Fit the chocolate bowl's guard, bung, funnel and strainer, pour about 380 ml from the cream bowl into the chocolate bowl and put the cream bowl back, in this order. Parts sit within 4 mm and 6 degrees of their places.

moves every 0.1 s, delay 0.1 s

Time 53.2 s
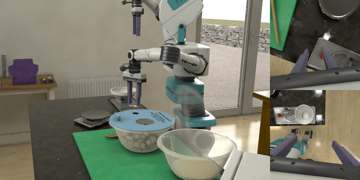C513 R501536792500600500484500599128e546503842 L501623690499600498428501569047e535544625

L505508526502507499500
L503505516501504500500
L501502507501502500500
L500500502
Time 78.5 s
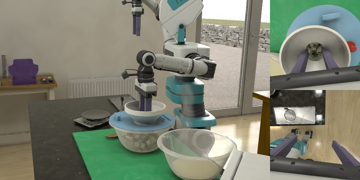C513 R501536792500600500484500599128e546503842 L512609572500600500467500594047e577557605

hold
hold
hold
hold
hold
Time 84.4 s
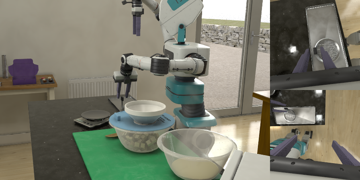C513 R501536792500600500484500599128e546503842 L482623718486590541595500532040e529559626

L500506500
L500502500
hold
hold
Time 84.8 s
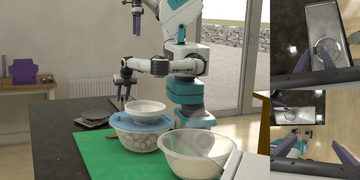C513 R502536792500600500484500599128e546503842 L482625718486590541595500532040e529560626

L500500500500500500460
hold
hold
hold
hold
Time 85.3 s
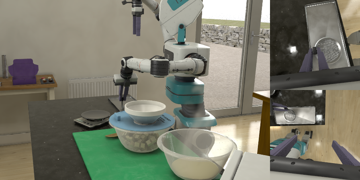C513 R502536792500600500484500599128e546503842 L482625718486590541595500532011e529560626

hold
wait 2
L500495500
L500488500
L500479500
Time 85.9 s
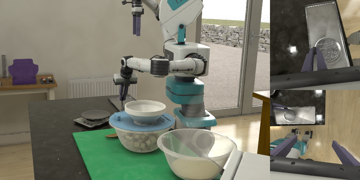C513 R501536792500600500484500599128e546503842 L482623718486590541595500532011e529559626

L500471500
L499463500
L500458500e502479503
L500456500e502478504
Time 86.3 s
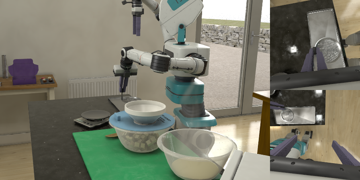C513 R501536792500600500484500599128e546503842 L481604718486590541595500532011e530552627

L500456501e501480505
L500457501e500481507
L500457500e501481507
L500456500
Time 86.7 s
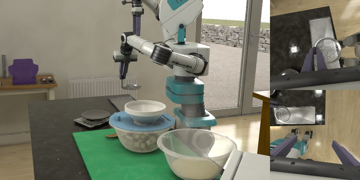C513 R501536792500600500484500599128e546503842 L481587719486590541595500532011e531543629

L500457500
L500462500
L499468500
L499477500
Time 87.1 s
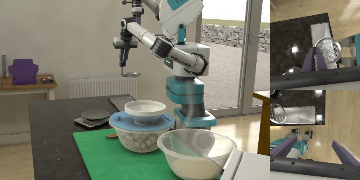C513 R502536792500600500484500599128e546503842 L481569718486590541595500532011e531536633

L500486501
L500494500
hold
hold
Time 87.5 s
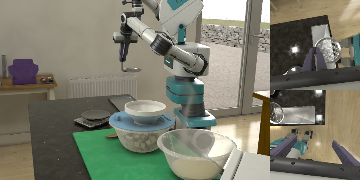C513 R501536792500600500484500599128e546503842 L481566719486590541595500532011e531534634

L500500500
hold
B500500505
B500500519
B500500536
R500500498 L500500498 B500500548
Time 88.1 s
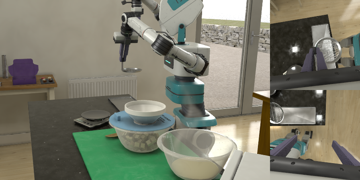C513 R499536788500600500478500598128e540503840 L483566713484590540593500537011e537534631

B500500548
B500500538
L500500501500500499500 B500500520
hold
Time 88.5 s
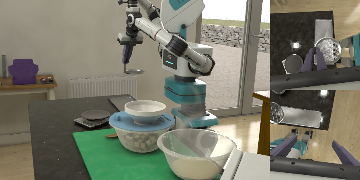C513 R494536777500600500467500594128e529503834 L487566701480590539588500547011e550535626

R500500502 L499500502
L500500501
R500500500
hold
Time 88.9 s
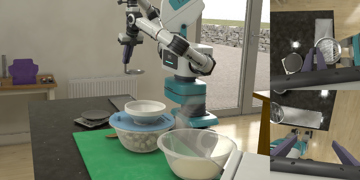C513 R494536777500600500467500594128e530503834 L487567701480590538588499547011e550534626

hold
hold
L497500495500497500500
L493500489500492500500
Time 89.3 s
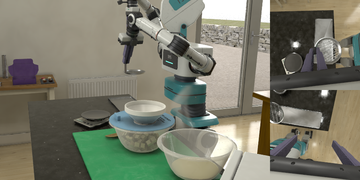C513 R494536777500600500467500594128e530503834 L486567700479590538586499550011e550534626

L487500481500486500500
L483500472500481500500
L480500463500476500500
L478501457500471500500
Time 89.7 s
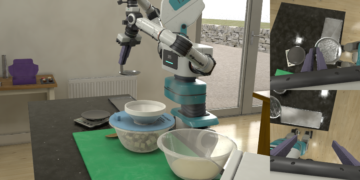C513 R494536777500600500467500594128e530503834 L480567688470590531570499571011e554534623

L480501453500470501500
L483501451499470501500
L486500449499470500500
L489500449500470500500e512495496
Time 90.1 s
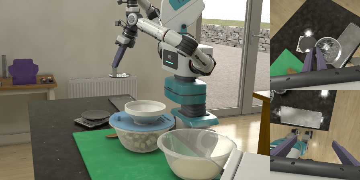C513 R494536777500600500467500594128e530503834 L472567667459590514531499595011e559534620

L494501448500470500500e513495495
L498501447499470500500e511497496
L502500447499470500500e511498496
L506500448500470500500e511499496
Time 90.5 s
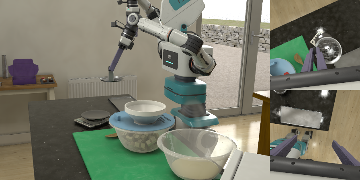C513 R494536777500600500467500594128e530503834 L472568640457590491479499598011e565532618

L510500448500470500500e511499495
L515501448500470500500e510499496
L519501450499470500500
L522501452499470500500
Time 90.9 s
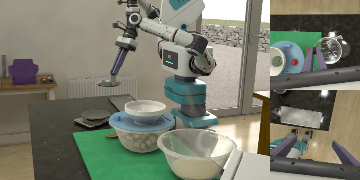C513 R494536777500600500467500594128e530503834 L479568617466590473437499578011e570532616

L526501454500470500500
L529501455500470499500
L533500458500470499500
L535500461499470500500
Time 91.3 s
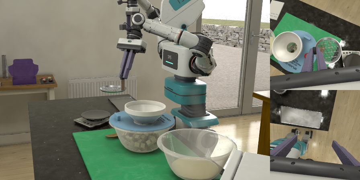C513 R494536777500600500467500594128e530503834 L493568598482590461409499541011e574533614

L538501464499470500500e513500496
L541501466500471499500e513500496
L543501469500471499500e513501496
L542501472500471500500e514498498
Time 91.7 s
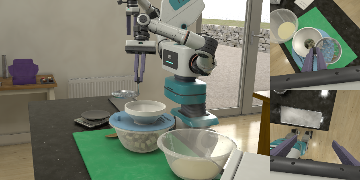C513 R494536777500600500467500594128e530503834 L509569585499590457400500502011e581534612

L538501477500474500500e513498499
L532501483500479499500
L522502489500486499500
L513501494499492500500
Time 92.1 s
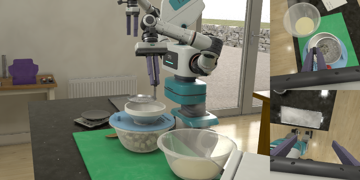C513 R494536777500600500467500594128e530503834 L524570577513590459405500469011e585534612

L506500497499496500500
hold
hold
hold
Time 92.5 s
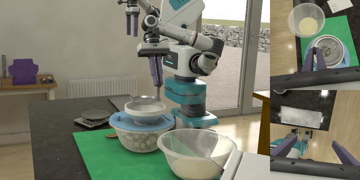C513 R494536777500600500467500594128e530503834 L525570577515590459406500467011e586535611

hold
L500503500
L500507500
L499512500
L499516500
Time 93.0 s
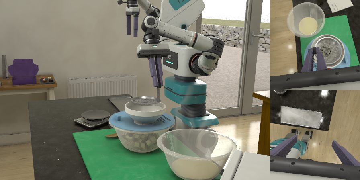C513 R494536777500600500467500594128e530503834 L525573577514590459406500467011e586536611

L500518500
L500519500
L500518500501500501500
L500515500
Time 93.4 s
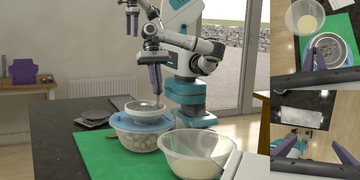C513 R494536777500600500467500594128e530503834 L525581577514590459406500467011e588540609

L500512500
L500508500
L500505500
L500503500
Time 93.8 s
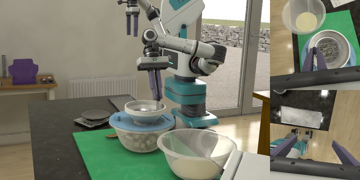C513 R494536777500600500467500594128e530503834 L525585577514590459406499467011e589541608

L500502500
hold
hold
L500501500500500499539
hold
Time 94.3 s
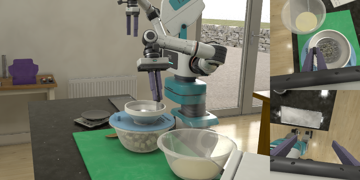C513 R495536777500600500467500594128e530503834 L525585577514590459406499467011e589542608

hold
hold
hold
hold
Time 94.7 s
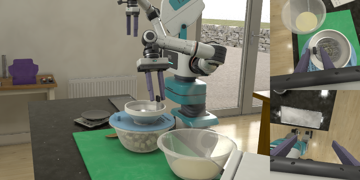C513 R494536777500600500467500594128e530503834 L525586577514590459406500467050e588542608

hold
hold
L500495500500500500505
L500491500500501500500
L501487497500504500500
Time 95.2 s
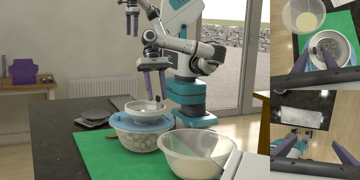C513 R494536777500600500467500594128e530503834 L525584577514590459405500467055e588541609

L502485491501508499500
L504488484502514498500
L506494478503520496500e512501499
L509501473503525495500
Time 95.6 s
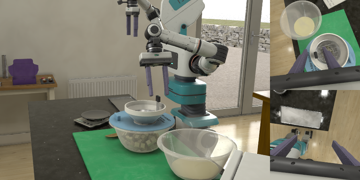C513 R494536777500600500467500594128e530503834 L527579568507591460400505493055e591541609

L510505471503528495500
L512508470503530494500
L514509470502531493500
L515509471501530493500
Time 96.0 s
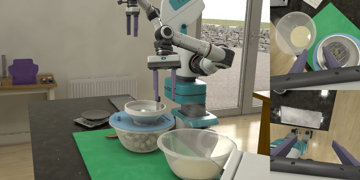C513 R494536777500600500467500594128e530503834 L532582557499593463406512532055e598546607

L517509473500530493500
L519509474499530493500
L520508475499530493500
L521508477498530493500
